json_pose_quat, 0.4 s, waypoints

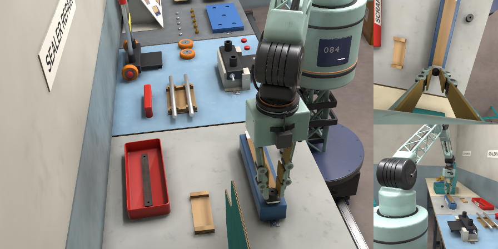R 866 -420 897, 0 0 -100, -6 100 0, 25. Camera 1638 -638 1684, -80 3 -59, 9 99 -8
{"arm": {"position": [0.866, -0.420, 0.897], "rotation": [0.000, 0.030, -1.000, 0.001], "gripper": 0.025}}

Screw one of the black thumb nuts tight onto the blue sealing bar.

{"arm": {"position": [0.868, -0.421, 0.895], "rotation": [0.000, -0.305, -0.952, 0.001], "gripper": 0.014}}
